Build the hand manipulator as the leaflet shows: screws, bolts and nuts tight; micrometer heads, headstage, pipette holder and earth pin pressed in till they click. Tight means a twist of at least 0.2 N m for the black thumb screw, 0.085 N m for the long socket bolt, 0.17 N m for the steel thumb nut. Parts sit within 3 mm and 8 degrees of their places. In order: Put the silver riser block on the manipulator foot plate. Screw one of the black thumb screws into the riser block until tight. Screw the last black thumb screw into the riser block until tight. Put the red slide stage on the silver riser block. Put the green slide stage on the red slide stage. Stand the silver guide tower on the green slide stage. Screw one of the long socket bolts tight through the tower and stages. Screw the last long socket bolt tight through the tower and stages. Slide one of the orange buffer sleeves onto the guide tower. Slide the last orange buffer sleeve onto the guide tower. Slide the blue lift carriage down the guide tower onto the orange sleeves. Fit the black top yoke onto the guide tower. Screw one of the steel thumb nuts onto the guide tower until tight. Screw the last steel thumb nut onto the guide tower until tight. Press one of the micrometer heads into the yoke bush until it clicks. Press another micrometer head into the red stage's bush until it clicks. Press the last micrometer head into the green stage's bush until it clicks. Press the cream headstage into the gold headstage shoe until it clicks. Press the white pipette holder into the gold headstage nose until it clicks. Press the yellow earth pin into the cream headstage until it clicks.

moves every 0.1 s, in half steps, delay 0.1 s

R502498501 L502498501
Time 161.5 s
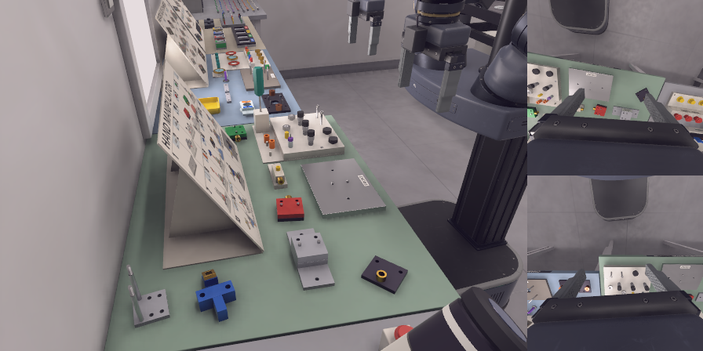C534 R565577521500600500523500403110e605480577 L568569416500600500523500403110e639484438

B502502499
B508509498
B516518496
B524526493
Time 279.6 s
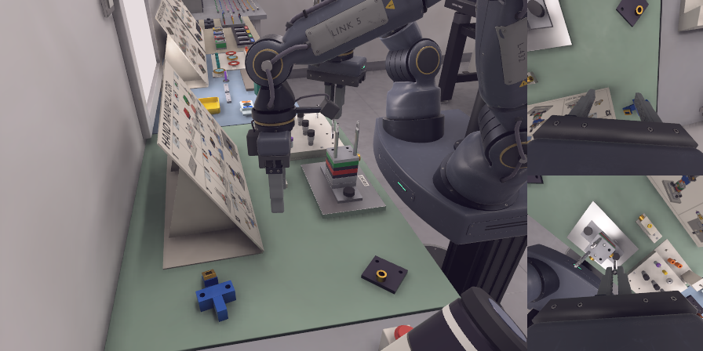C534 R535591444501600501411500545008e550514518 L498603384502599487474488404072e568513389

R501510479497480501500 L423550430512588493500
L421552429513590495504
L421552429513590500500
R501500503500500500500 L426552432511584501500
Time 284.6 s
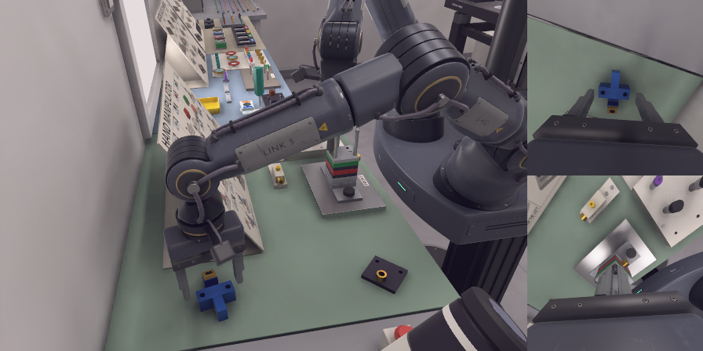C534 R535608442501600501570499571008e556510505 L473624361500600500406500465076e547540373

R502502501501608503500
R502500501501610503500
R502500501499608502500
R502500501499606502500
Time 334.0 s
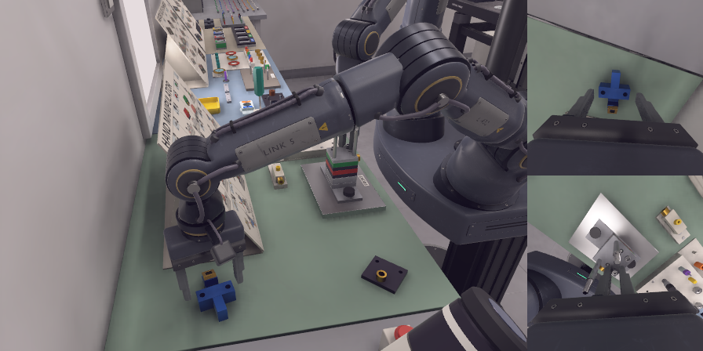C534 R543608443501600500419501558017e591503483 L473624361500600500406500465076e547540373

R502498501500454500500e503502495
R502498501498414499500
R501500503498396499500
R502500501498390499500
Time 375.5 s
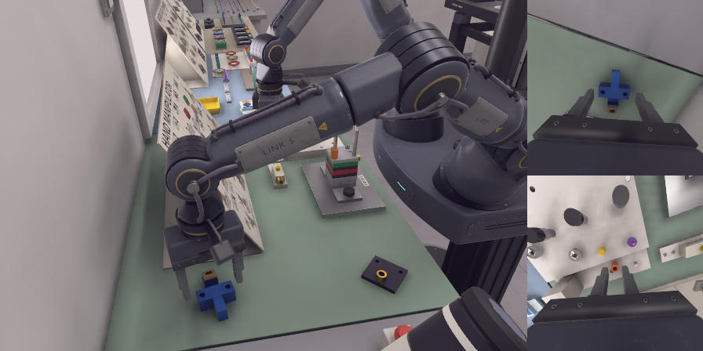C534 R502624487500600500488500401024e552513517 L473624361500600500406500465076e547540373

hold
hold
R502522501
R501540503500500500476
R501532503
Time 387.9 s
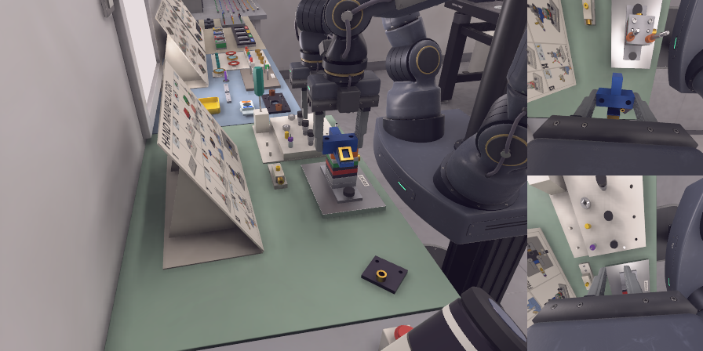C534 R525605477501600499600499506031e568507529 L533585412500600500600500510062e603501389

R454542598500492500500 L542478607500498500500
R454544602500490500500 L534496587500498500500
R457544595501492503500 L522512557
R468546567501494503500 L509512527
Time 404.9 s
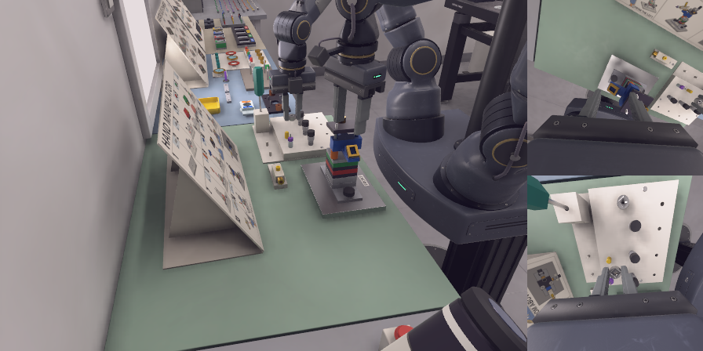C534 R517607483500600500599500515021e565508530 L537585412500600501433499574050e607503382

R526446408500496500500 L495502380498416499500
R527448411498490499500 L495502380498418499494
R528454418498462499500 L493500384500420500500
R530460428500430500500 L494500391499422502500
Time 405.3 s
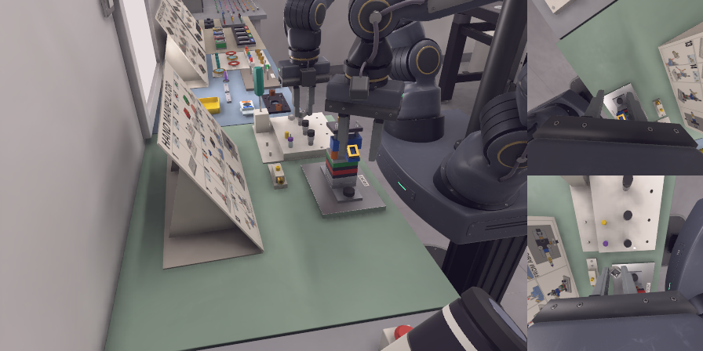C534 R523596463500600499596500528021e563508524 L536585386500600501402500521039e610503380

R532466433500412500500 L497500414497438501500
R533466431500406500500e468512478 L499500437498456499500
R533466431500408500500 L499500469498480499500
R534466432500406500500 L500498491500494500497
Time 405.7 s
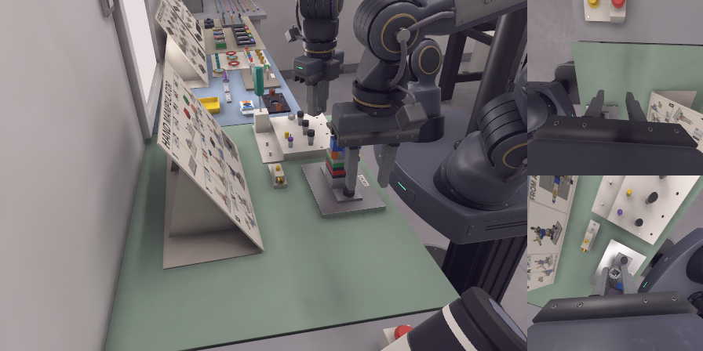C534 R530589448500600500557500582021e557510519 L535586372500600500401500487039e609503380

R535468435498408499500
R535472435498412499500
R526490450500432500500
R517508468500454500500
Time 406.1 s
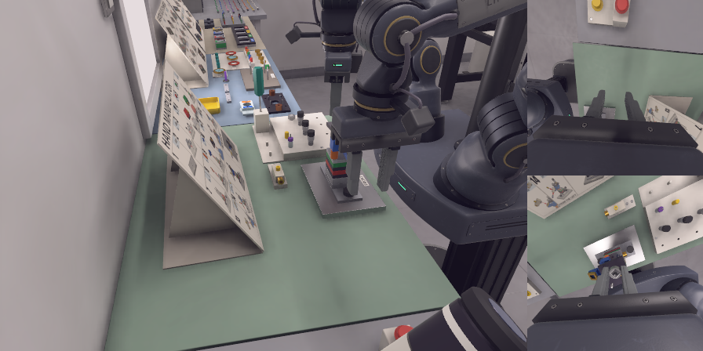C534 R536584435500600500499500600021e551513511 L535585372500600501401500486036e609503380

R508510488498478499500
hold
R502498501
hold
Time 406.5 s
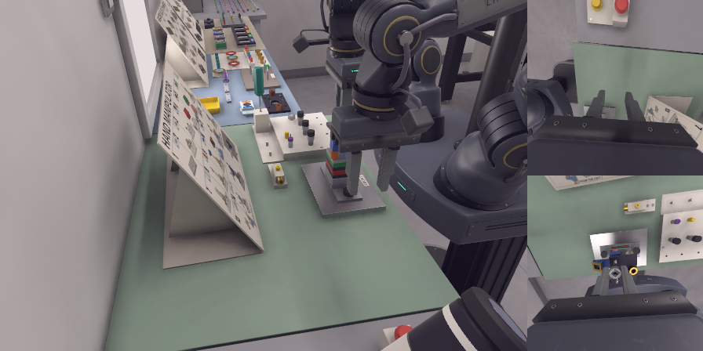C534 R537585433501600500489500599021e549514509 L535585372500600500401500487036e609503380

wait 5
R503500504
L503498504
hold
R501498503 L501498503
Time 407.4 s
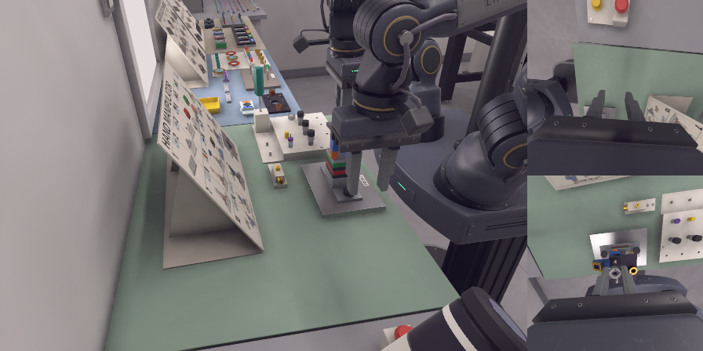C534 R537586433501600500489500599021e550514510 L535585372500600500401500487036e610503380

hold
R499500502
R493504501
R484508501501502503500
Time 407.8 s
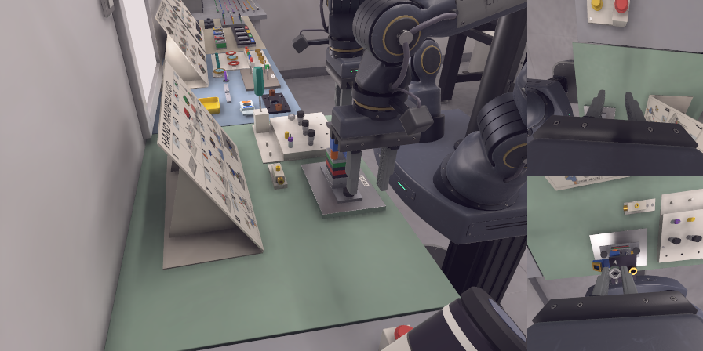C534 R536586433501600500489500599021e549514509 L535585372500600500401500487036e609503380

R488510501
R497512501
R501514503
R501512503
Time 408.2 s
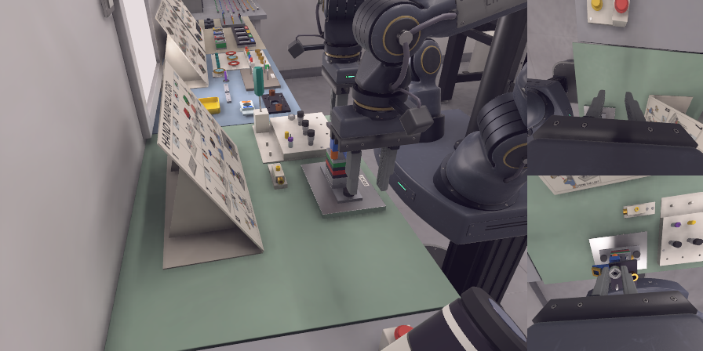C534 R534589433500600500490500599021e548515509 L535585372500600500401500487036e609503380

R502506501
R502502501
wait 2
R501500503500544500500
R501500503500590500500
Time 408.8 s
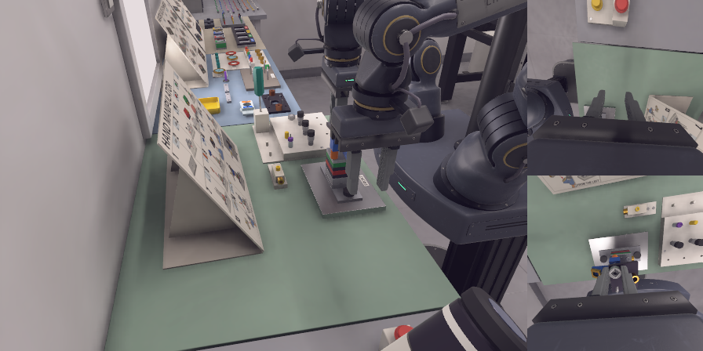C534 R534590433500600500502500600021e549514508 L535585372500600500401500487036e609503380

R501500503500608500500
R501500503500612500500
R501500503500610500500
R501500503500610500500
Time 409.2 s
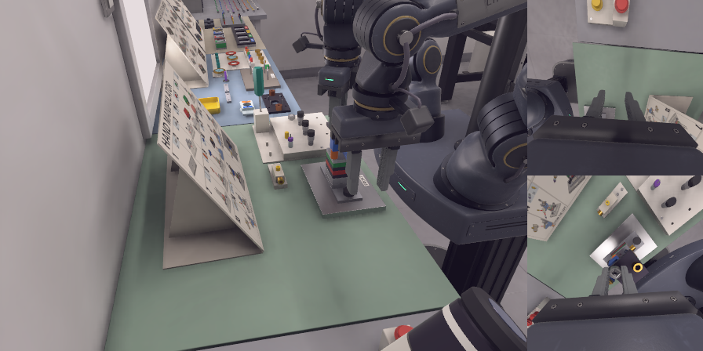C534 R534590433500600500574500567021e554511506 L535585372500600501401500487036e609503380

R501500503500610500500
R501500503502608501500
R501500503502608501500
R501500503500612500500
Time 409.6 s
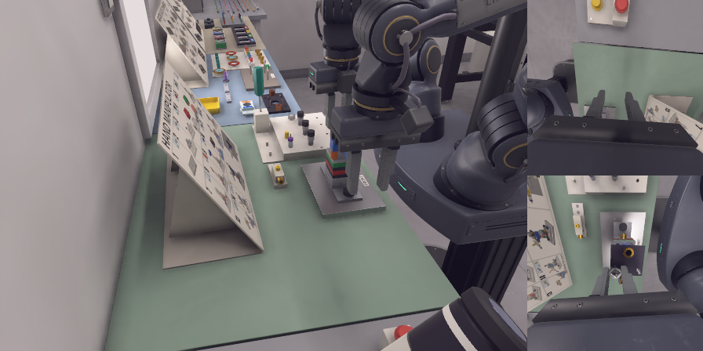C534 R534590433500600500600500503021e560508503 L535585372500600500401500487036e609503380

R501500503500610500500
R503500504500612500500
R503500504500610500500
R503500504500610500500
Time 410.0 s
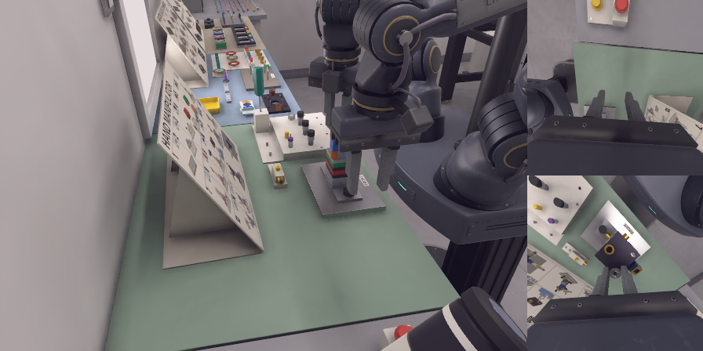C534 R534590433500600500571500429021e564506501 L535585372500600501401500487036e609503380

R503500504500612500500
R501500503500610500500
R501500503500610500500
R501500503500612500500
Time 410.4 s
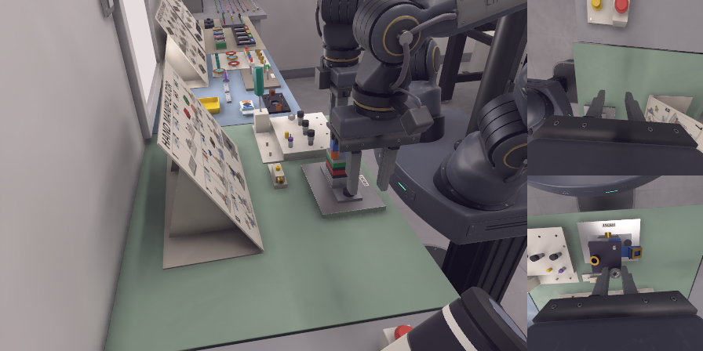C534 R534590433500600500496500400021e569504498 L535585372500600501401500487036e609503380

R502500501500610500500
R502500501500610500500
R502500501500610500500
R501500503500612500500
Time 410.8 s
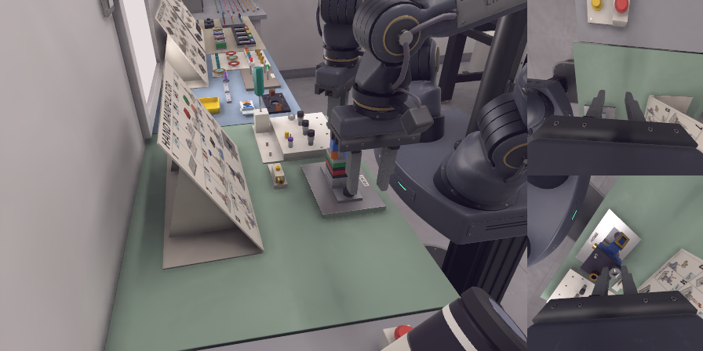C534 R534590433500600500424500434021e574503495 L535585372500600500401500487036e609503380

R501500503500608500500
R501500503500612500500
R501500503500610500500
R501500503500602500500
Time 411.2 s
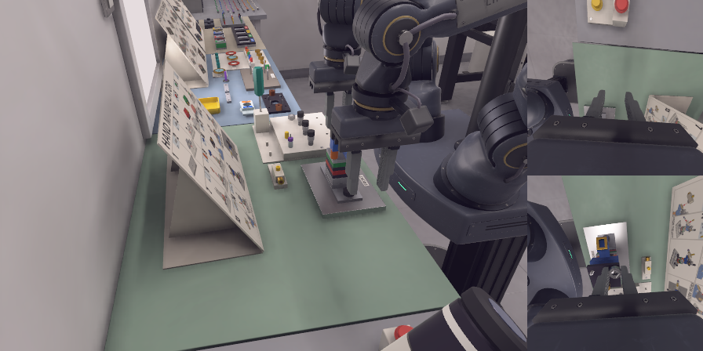C534 R534590433500600500402500519021e579502491 L535585372500600501401500487036e609503380

R502500501500568500500
hold
hold
hold
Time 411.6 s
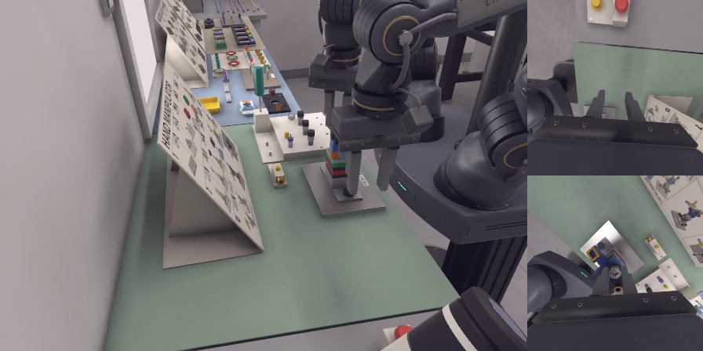C534 R534590433500600500412500547021e581502490 L535585372500600501401500487036e609503380

R501500503500500500510
R501500503500500500508
hold
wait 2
R504498502
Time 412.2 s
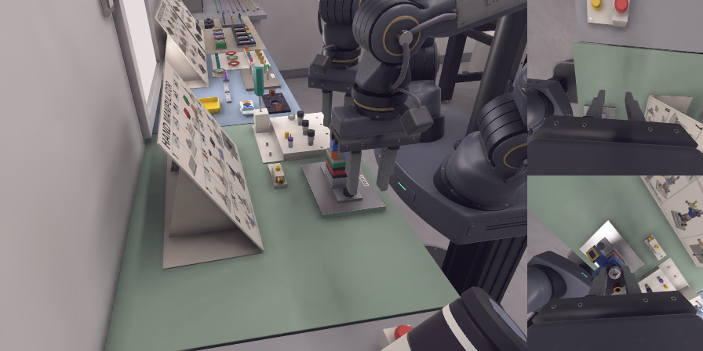C534 R534590433500600500412500547029e581502490 L535585372500600501401500487036e609503380

R504498502500476500500
R502498501500432500500
R501498503500402500500
R501498503500392500500
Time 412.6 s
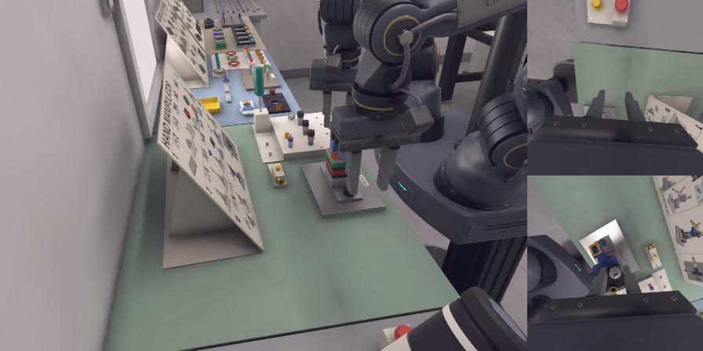C534 R534590433500600500400500497029e578503492 L535585372500600501401500487036e609503380

R504498502500392500500
R502498501500390500500
R502500501498390499500
R501500503498390499500
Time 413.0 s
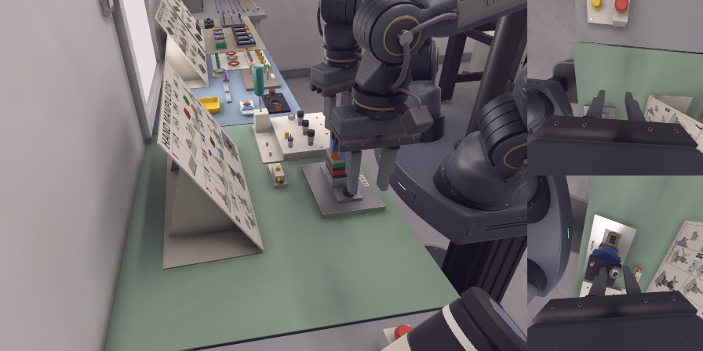C534 R534590433500600500434500425029e573503495 L535585372500600501401500487036e609503380

R501498503500390500500
R502498501500390500500
R502500501500390500500
R501500503500390500500
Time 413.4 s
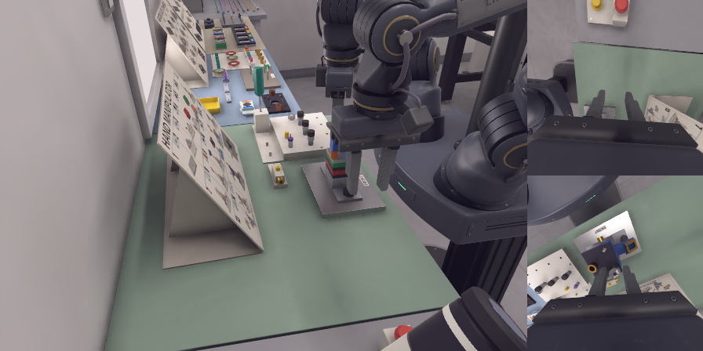C534 R534590433500600500499500400029e568504498 L535585372500600501401500487036e609503380

R503500504500392500500
R503498504500390500500
R502498501500392500500
R502498501500392500500
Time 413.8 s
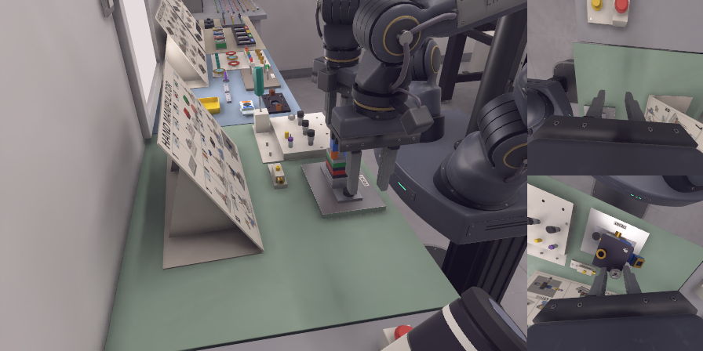C534 R534590433500600500572500430029e564506501 L535585372500600501401500487036e609503380

R501500503500392500500
R501500503500390500500
R502500501500390500500
R502498501500390500500
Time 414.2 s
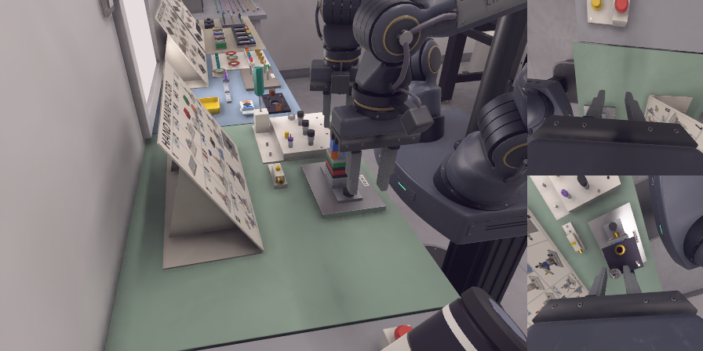C534 R534590433500600500600500503029e559508504 L535585372500600501401500487036e609503380

R502498501500390500500
R501498503498388499500
R501500503498390499500
R501500503500390500500
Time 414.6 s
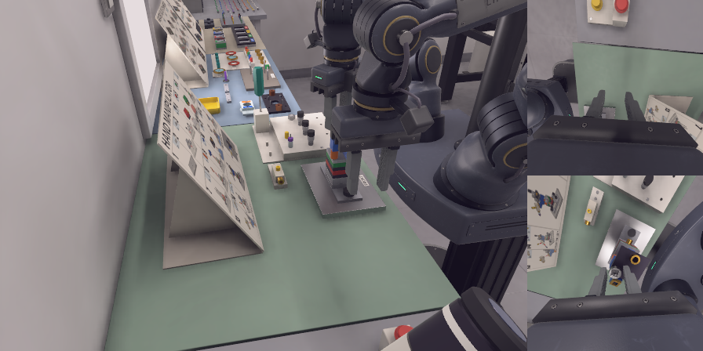C534 R534590433500600500567500575029e554511506 L535585372500600501401500487036e609503380

R504500502500388500500
R504498502500390500500
R502498501500414500500
R502500501500460500500
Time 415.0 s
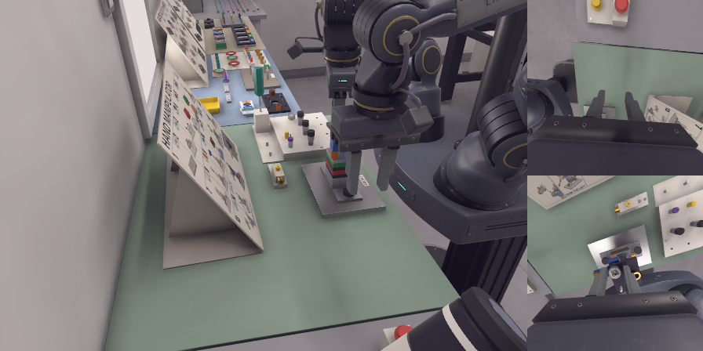C534 R534590433500600501493499600029e549514508 L535585372500600501401500487036e609503380

R502500501
hold
R501498503499500502471
hold
hold
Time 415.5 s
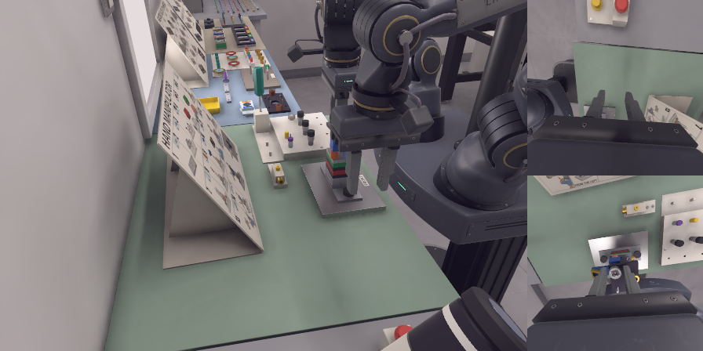C534 R534590433500600500492500600029e549514508 L535585372500600501401500487036e609503380

R502498501
hold
hold
R501498503500524500500
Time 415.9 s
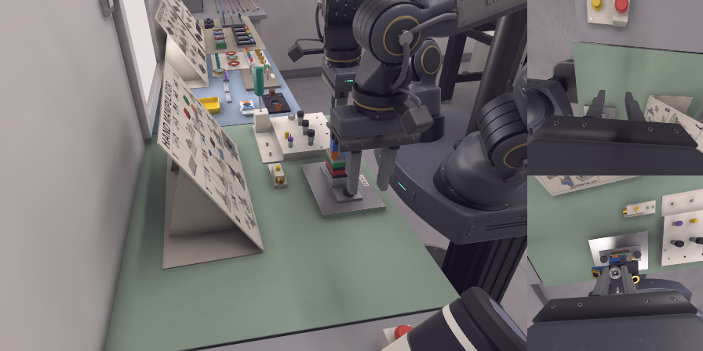C534 R534590433500600500492500600020e549514508 L535585372500600501401500487036e609503380

R501498503500566500500
R501498503500594500500
R501498503500604500500
R501498503500606500500
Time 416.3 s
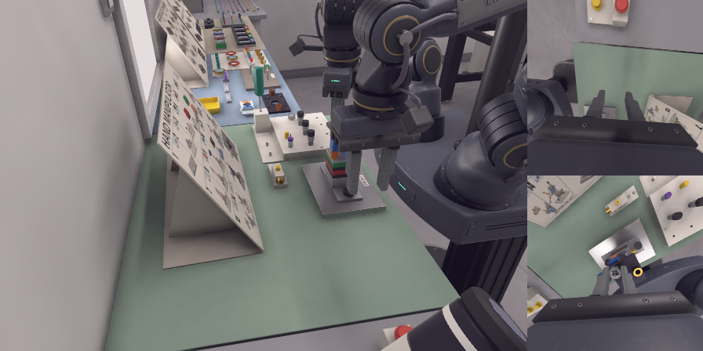C534 R534590433500600500550500587020e553511507 L535585372500600501401500487036e609503380

R501498503500606500500
R501498503500606500500
R501498503502604501500
R501498503500604500500
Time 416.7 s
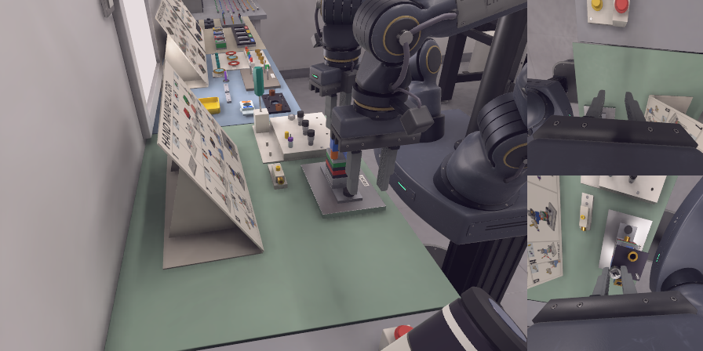C534 R534590433500600500596500527020e558508504 L535585372500600500401500487036e609503380

R501498503500606500500
R501498503500604500500
R501498503500606500500
R501498503500606500500
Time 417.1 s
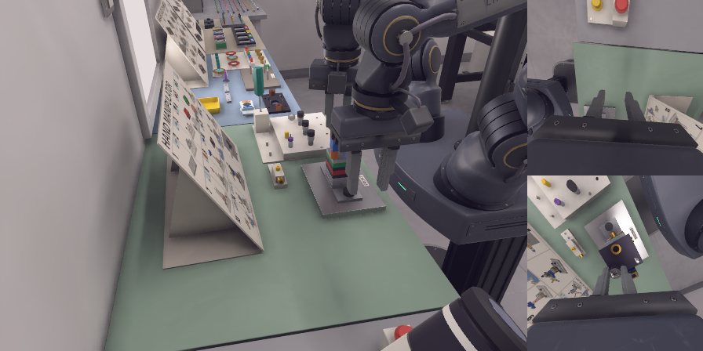C534 R534590433500600500587500452020e563506502 L535585372500600501401500487036e609503380

R501498503500606500500
R501498503500606500500
R501498503500606500500
R501498503500606500500
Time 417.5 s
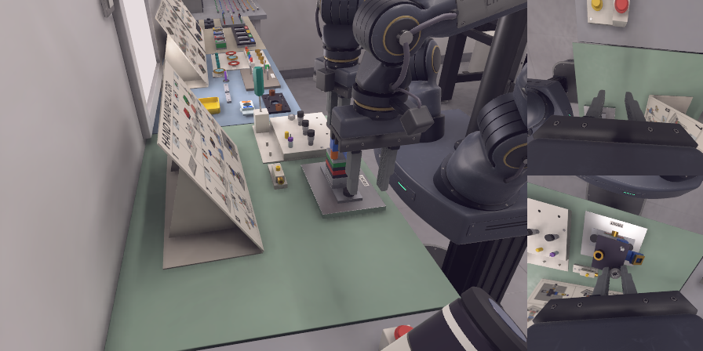C534 R534590433500600500528500404020e567505499 L535585372500600501401500487036e609503380

R501498503501606498500
R501498503501606498500
R501498503502604501500
R501498503502606501500
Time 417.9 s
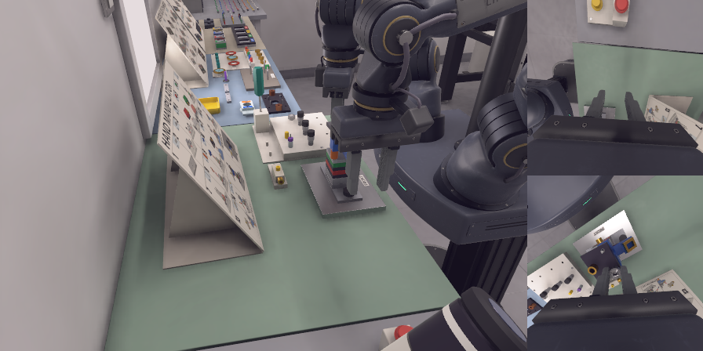C534 R534590433501600500452500412020e572504496 L535585372500600501401500487036e609503380

R501498503502606501500
R501498503502604501500
R501498503502604501500
R501498503500606500500
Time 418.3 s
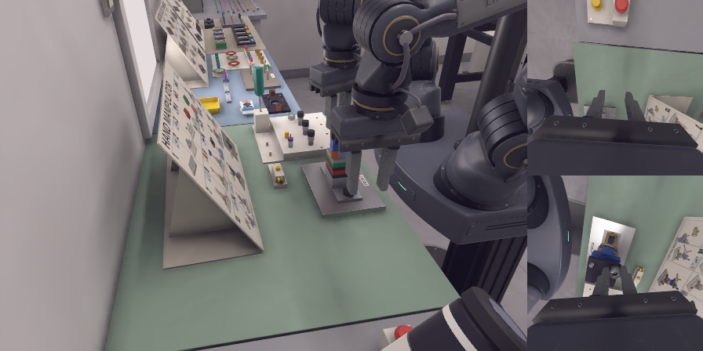C534 R534590433501600500404501471020e576503493 L535585372500600501401500487036e609503380

R501498503500606500500
R501498503502582501500
R501498503502540501500
hold
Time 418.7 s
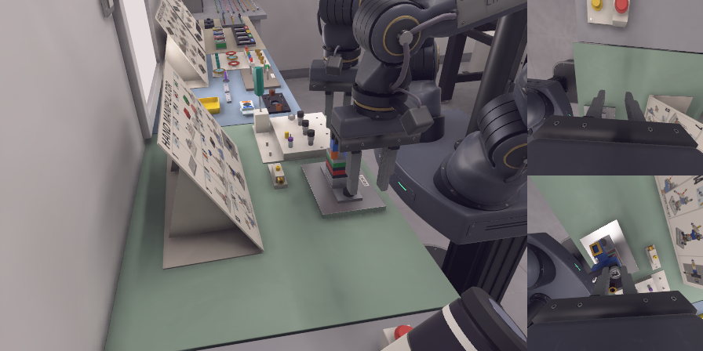C534 R534590433501600500404501527020e580502490 L535585372500600501401500487036e609503380

hold
R501498503500500500510
R501498503500500500509
hold
hold
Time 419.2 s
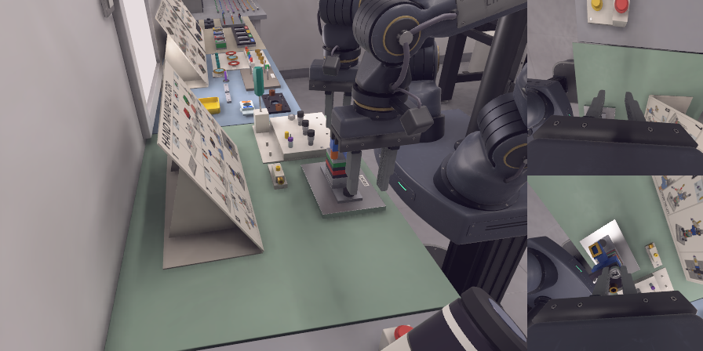C534 R534590433500600500404500528030e580502490 L535585372500600501401500487036e609503380

R504498502
hold
R504498502499492502500
R502498501499456502500
